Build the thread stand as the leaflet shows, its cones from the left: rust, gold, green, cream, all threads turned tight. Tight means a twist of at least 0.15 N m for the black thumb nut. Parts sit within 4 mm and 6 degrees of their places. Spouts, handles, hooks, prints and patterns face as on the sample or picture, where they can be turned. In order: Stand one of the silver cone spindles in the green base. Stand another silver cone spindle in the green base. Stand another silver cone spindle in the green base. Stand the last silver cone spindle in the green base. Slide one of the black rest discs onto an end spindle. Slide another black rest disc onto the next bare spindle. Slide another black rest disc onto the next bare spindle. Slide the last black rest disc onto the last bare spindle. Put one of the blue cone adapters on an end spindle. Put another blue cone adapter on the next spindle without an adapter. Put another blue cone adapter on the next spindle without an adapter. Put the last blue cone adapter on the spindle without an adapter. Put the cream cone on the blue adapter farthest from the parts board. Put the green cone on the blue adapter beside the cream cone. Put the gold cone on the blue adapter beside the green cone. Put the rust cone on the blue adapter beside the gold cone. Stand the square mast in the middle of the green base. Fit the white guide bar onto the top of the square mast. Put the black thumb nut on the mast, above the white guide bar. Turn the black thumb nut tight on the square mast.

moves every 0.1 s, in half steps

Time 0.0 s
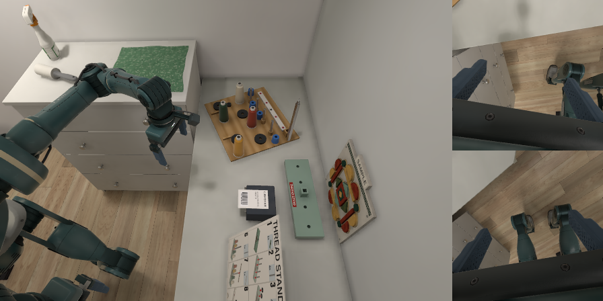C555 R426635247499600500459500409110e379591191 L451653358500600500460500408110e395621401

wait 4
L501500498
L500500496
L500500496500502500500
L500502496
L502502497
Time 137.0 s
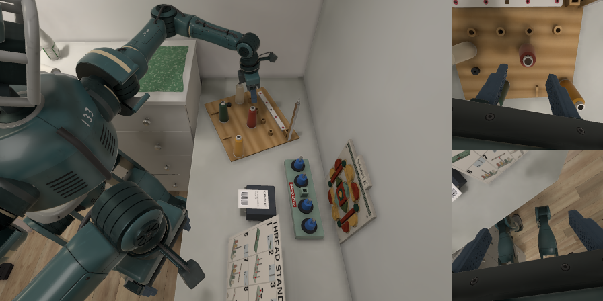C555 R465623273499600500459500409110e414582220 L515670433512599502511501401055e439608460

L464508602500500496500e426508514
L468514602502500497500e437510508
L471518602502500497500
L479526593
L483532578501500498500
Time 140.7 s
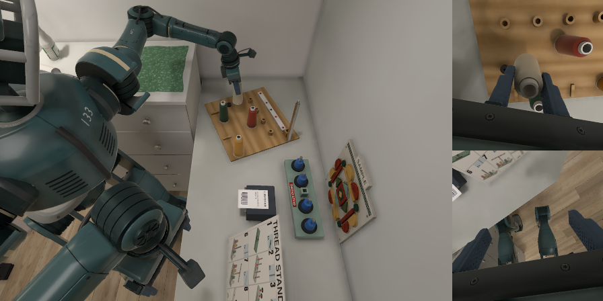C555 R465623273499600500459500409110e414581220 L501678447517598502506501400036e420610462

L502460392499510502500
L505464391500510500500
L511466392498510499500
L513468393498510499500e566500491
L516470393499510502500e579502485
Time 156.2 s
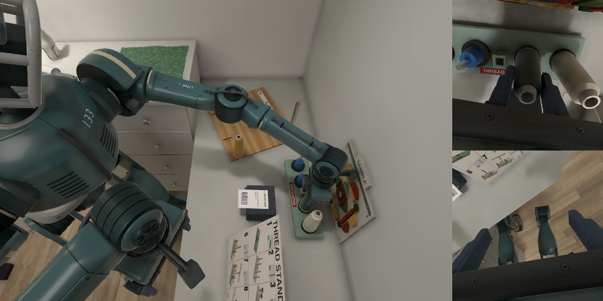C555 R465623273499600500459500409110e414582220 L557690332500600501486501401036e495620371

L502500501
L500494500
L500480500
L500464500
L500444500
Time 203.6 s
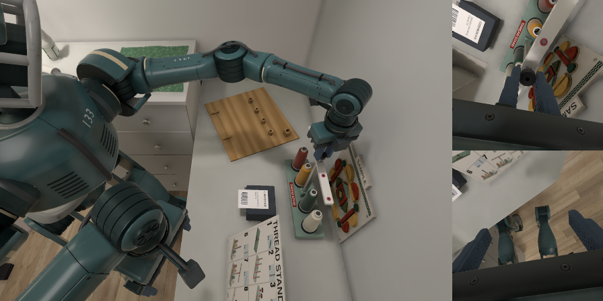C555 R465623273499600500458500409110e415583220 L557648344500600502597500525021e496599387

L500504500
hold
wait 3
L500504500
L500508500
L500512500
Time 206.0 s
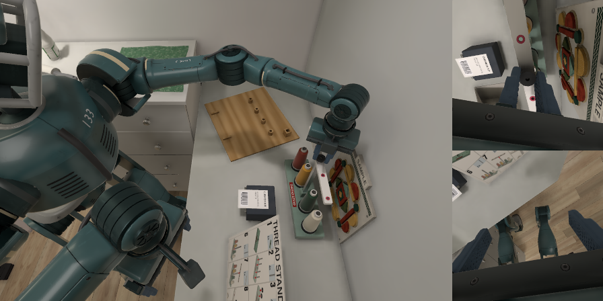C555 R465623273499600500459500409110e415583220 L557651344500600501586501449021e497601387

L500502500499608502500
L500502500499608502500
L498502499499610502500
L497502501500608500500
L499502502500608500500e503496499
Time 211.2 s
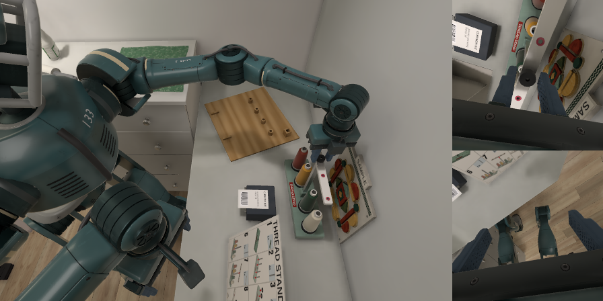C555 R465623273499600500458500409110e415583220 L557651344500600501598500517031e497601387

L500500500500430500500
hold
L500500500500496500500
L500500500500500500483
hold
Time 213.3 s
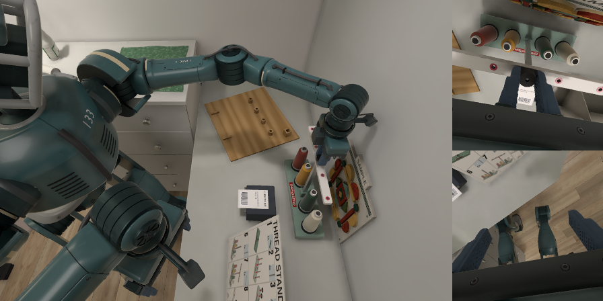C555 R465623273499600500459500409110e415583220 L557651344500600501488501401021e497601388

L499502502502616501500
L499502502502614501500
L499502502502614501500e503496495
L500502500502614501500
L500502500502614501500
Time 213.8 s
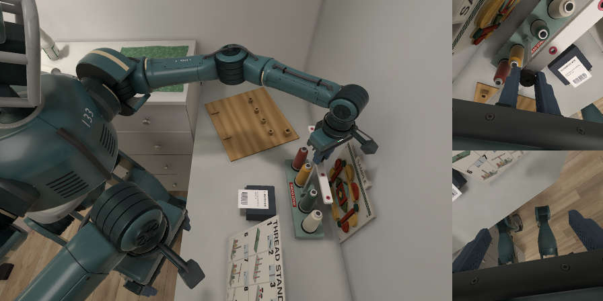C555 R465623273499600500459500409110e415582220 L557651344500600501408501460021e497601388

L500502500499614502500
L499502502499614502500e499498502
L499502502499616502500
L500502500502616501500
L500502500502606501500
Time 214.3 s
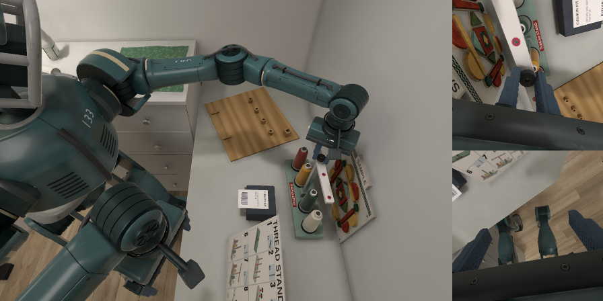C555 R465623273499600500458500409110e415583220 L557651344500600501419500559021e497602388

L499502502502568501500
L499502502
hold
L499502502502500501500
hold
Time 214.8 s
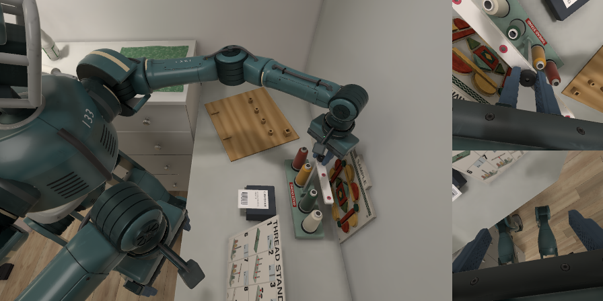C555 R465623273499600500459500409110e415583220 L557651344501600501441500580021e497602388

L499502502501500503510
hold
hold
hold
hold
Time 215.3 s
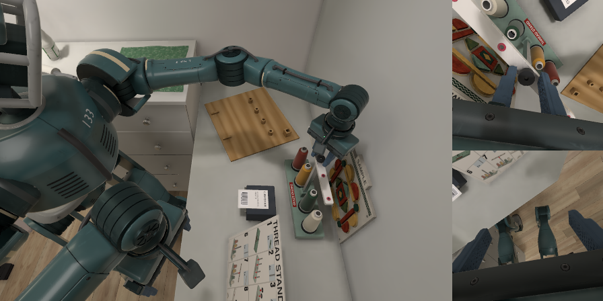C555 R465623273499600500459500409110e415583220 L557652344499600501441499580031e497602387

hold
L500498500500494500500
L501498498501454498500e501494498
L501500498501412498500
L500500500500392500500
L499502502500386500500e499496502
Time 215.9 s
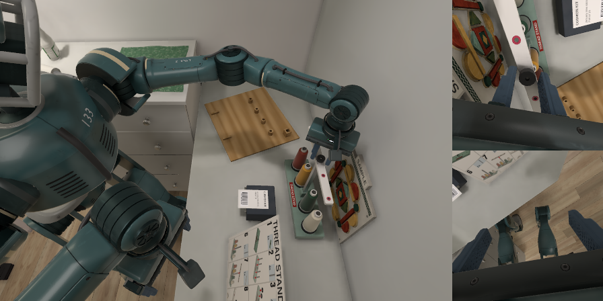C555 R465623273499600500459500409110e415582220 L557651344500600501409499541031e497602387

L500500500500384500500
L500498500500386500500
L500500500500386500500
L500502500500386500500
L500500500500384500500e499494502
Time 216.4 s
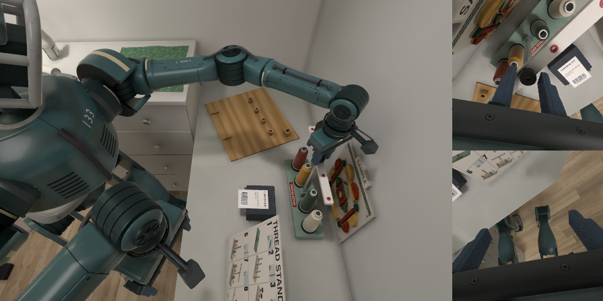C555 R465623273499600500458500409110e415583220 L557652344500600501419500442031e497602387

L500500500500386500500
L500498500500386500500
L500502500502386501500
L500500500502384501500
L500500500501384498500e499494502
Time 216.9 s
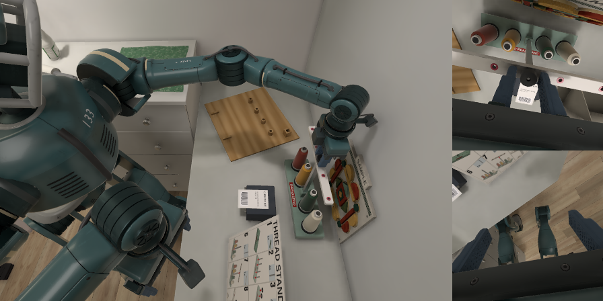C555 R465623273499600500459500409110e415583220 L557651344499600501509502400031e497602387

L500500500501386498500
L500500500500386500500
L500500500500386500500
L500500500500386500500
L500500500501386498500e498496503
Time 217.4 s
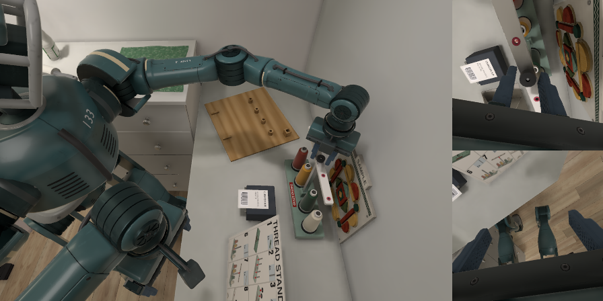C555 R465623273499600500459500409110e415583220 L557651344500600501590501456031e497601387

L500500500501384498500
L500500500500386500500
L500500500500394500500
L500500500500432500500
L500500500500472500500
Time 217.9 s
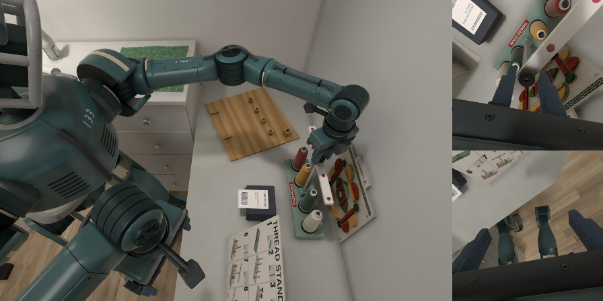C555 R465623273499600500459500409110e415583220 L557651344500600501590500544031e497601387

hold
L500500500500500500483
hold
hold
hold
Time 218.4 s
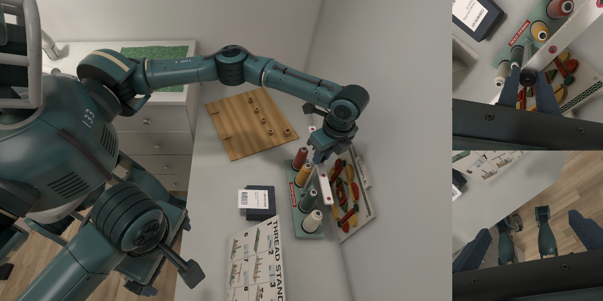C555 R465623273499600500459500409110e415583220 L557651344499600501589500546021e497601387

hold
L500500500500500500493
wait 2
L500500500500546500500e500494500
L500500500500592500500
L500500500500614500500
L500500500499614502500
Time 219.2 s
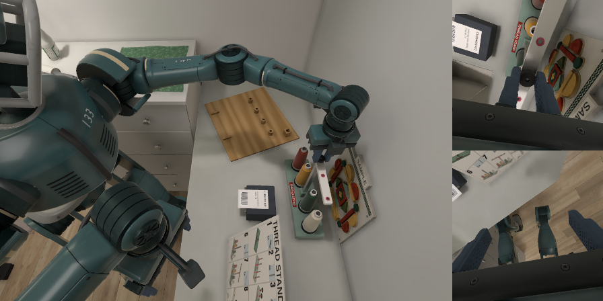C555 R465623273499600500459500409110e415582220 L557651344500600502600500496021e497601387

L500500500499614502500e496498502
L498500499499616502500
L498500499499616502500
L497500501499614502500
L499500502499614502500e499496502
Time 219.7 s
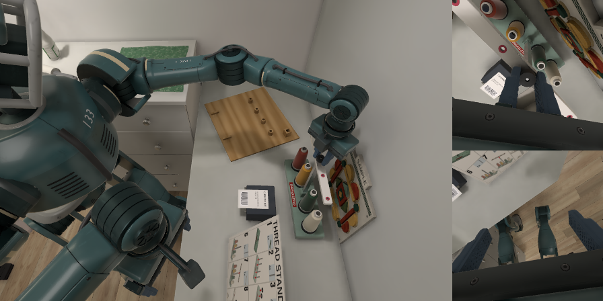C555 R465623273499600500458500409110e415583220 L557651344500600501547501412021e497602388

L499500502501614503500
L500500500502614501500
L498500499502616501500
L499500502502614501500
L499500502502614501500e498498499
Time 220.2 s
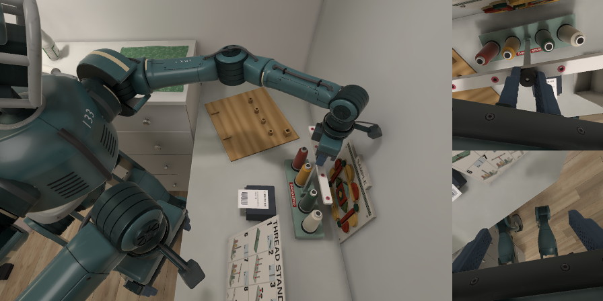C555 R465623273499600500459500409110e415583220 L557652344500600501448501414021e497602387

L499500502500616500500
L500500500500614500500
L500500500502614501500
L500502500502614501500e500496496
L500502500501614503500
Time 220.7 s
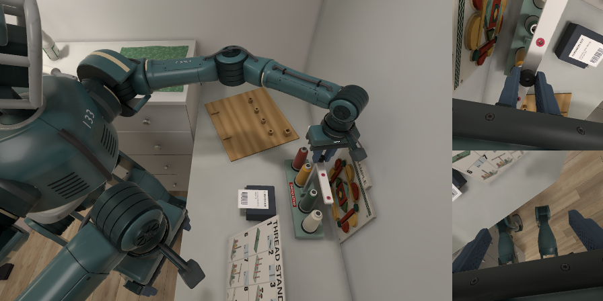C555 R465623273499600500459500409110e415583220 L557652344500600501400500501021e497602387

L499502502499616502500
L499502502500616500500
L499502502501608503500
L500502500501568503500e500496493
L498502499502526501500
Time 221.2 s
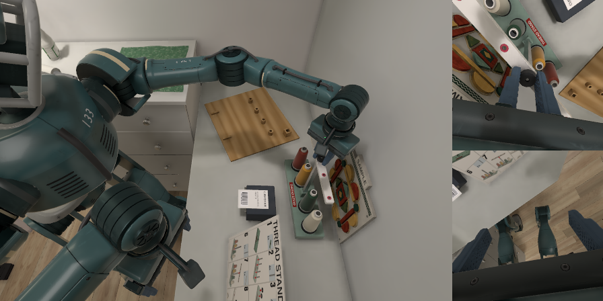C555 R465623273499600500458500409110e415583220 L557652344500600501439499579021e497602387

hold
L499500502
L499500502501500503510
hold
L500500500500500500500
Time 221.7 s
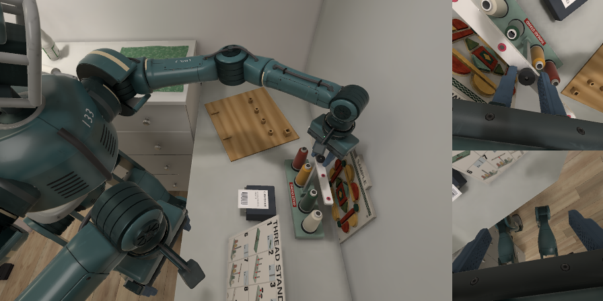C555 R465623273499600500459500409110e415583220 L557652344499600501441499581031e497601387

hold
hold
hold
L500500500500492500500
L500500500500454500500
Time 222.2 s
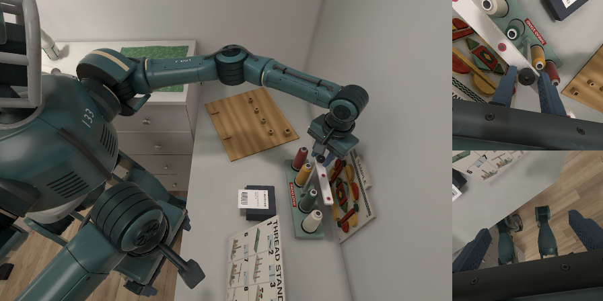C555 R465623273499600500459500409110e415582220 L557652344500600501439499579031e497602388

L500500500500412500500
L500500500500390500500
L500500500500386500500e500496500
L500500500502386501500
L500500500501384498500
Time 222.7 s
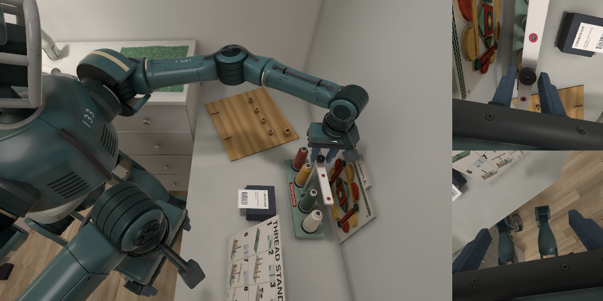C555 R465623273499600500458500409110e415583220 L557652344500600501400500500031e497601387

L498500499500384500500
L500500500500386500500e501498498
L501500498500386500500
L501500498501386498500
L499500502500386500500e503496499
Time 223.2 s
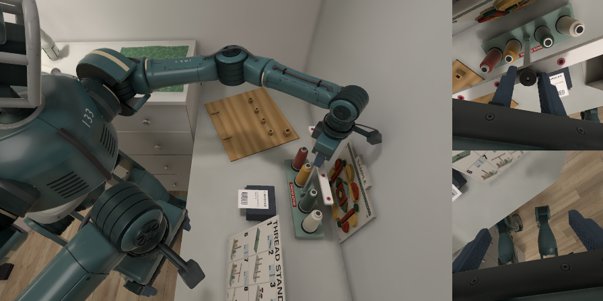C555 R465623273499600500459500409110e415582220 L557652344500600501449501414031e497602387

L500500500500384500500
L500498500500384500500
L500502500500386500500
L500500500500386500500e500496500
L500500500500386500500
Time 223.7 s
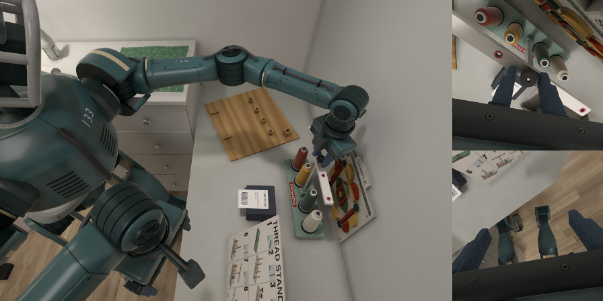C555 R465623273499600500459500409110e415582220 L557652344500600501548501412031e497601387

L500498500501384498500
L499502502500386500500
L500500500500386500500e501498498
L500500500500384500500
L501498498501384498500
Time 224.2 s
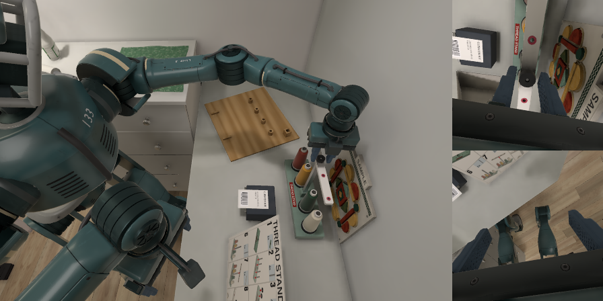C555 R465623273499600500459500409110e415582220 L557652344500600501600500497031e497601387

L499502502500394500500
L500500500500432500500e501496498
L500500500
L500498500500496500500
L500502500500500500483
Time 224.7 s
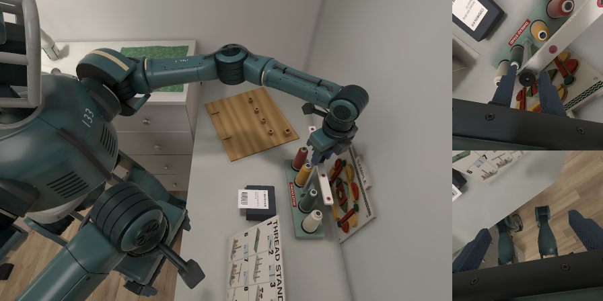C555 R465623273499600500459500409110e415582220 L557652344500600501588500547031e497601387

hold
L500500500
hold
hold
hold
L500500500500546500500
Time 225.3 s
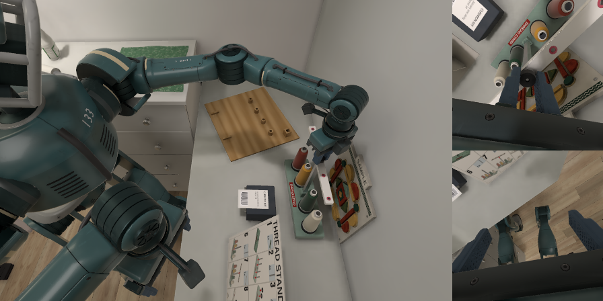C555 R465623273499600500459500409110e415582220 L557652344500600501588500547021e497601388

L500500500500592500500
L500500500500612500500
L500500500500614500500e501494498
L500500500501614503500
L500500500501616503500
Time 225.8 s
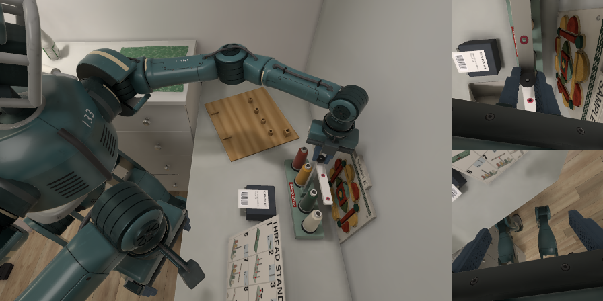C555 R465623273499600500458500409110e415583220 L557652344500600501590500456021e497601387

L497500501500616500500
L497500501500614500500
L499500502501614503500e498496496
L500500500501614503500
L499500502502614501500
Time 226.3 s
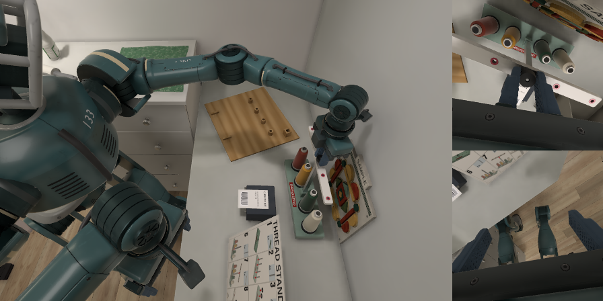C555 R465623273499600500458500409110e415583220 L557652344500600501508501400021e497601388

L497500501502614501500
L499500502502616501500
L499500502502616501500e499494497
L500500500502614501500
L500500500502608501500
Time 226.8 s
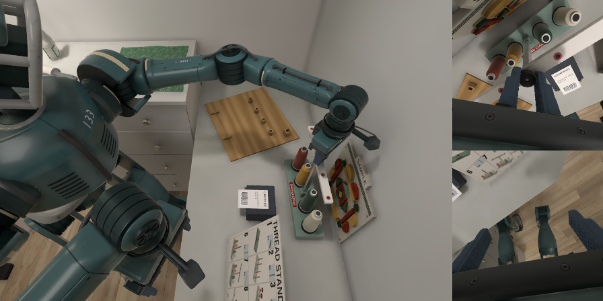C555 R465623273499600500459500409110e415583220 L557652344500600501418501443021e497601388

L499500502502584501500
L499500502500556500500
L499500502500542500500
L500500500502538501500
L500500500502538501500
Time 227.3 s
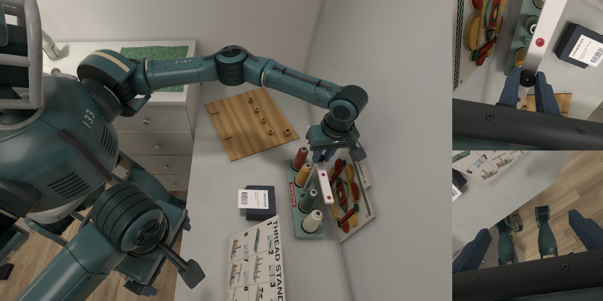C555 R465623273499600500459500409110e415583220 L557652344500600501400500494021e497602388

L500500500500542500500
L499500502500568500500e502492501
L500500500500596500500
L500500500502610501500
L500500500502608501500
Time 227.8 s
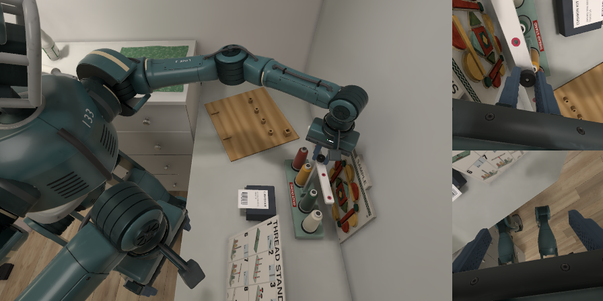C555 R465623273499600500458500409110e415583220 L557652344500600501419500559021e497602388

L499500502502570501500
hold
L499500502
hold
L499500502502500501510
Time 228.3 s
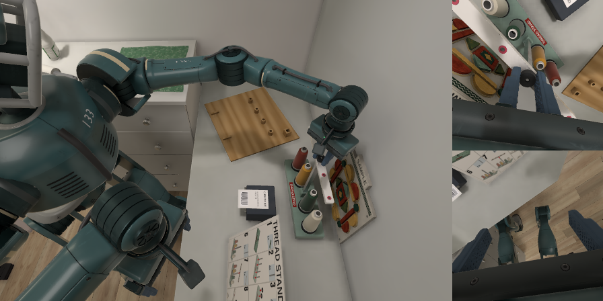C555 R465623273499600500458500409110e415583220 L557652344500600501441499581021e497602388

hold
hold
hold
hold
hold
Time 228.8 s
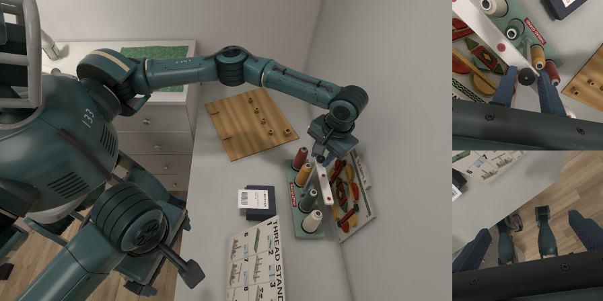C555 R465623273499600500458500409110e415583220 L557652344500600502441499581031e497602388

L501500498500492500500
L501500498500454500500
L498500499500412500500e500496500
L499500502500390500500
L500500500500386500500
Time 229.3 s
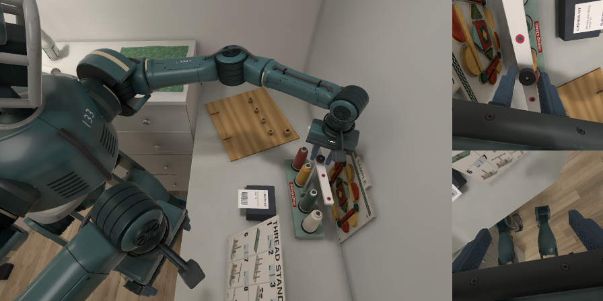C555 R465623273499600500459500409110e415583220 L557652344500600501405499531031e497602387

L500502500500386500500
L500500500500384500500e499496502
L500500500501386498500
L500498500501386498500
L500500500500386500500
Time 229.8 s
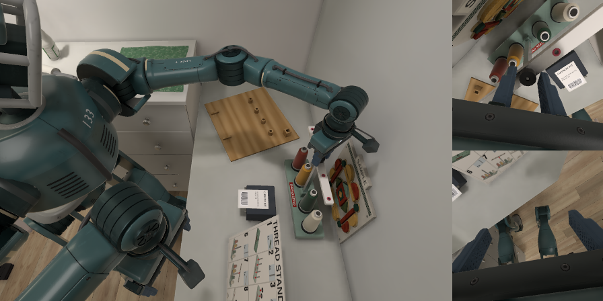C555 R465623273499600500458500409110e415583220 L557652344500600502425501434031e497602387

L502500501500386500500e497496501
L500500500500384500500
L498500499500384500500
L500502500500386500500
L500500500500386500500e500496500
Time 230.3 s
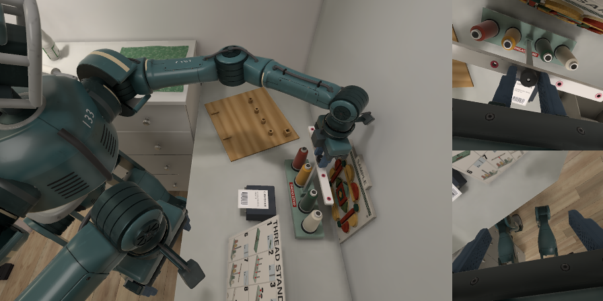C555 R465623273499600500459500409110e415583220 L557652344500600501519501402031e497602387

L500500500500386500500
L500498500500384500500
L499502502500384500500
L500500500501386498500e503496499
L500500500501386498500
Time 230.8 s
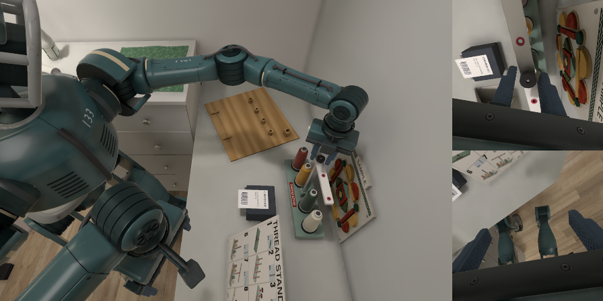C555 R465623273499600500459500409110e415582220 L557652344500600502594501467031e497602388

L501498498500386500500
L500502500500386500500
L500500500500394500500e501498498
L500500500500432500500
L500498500500472500500
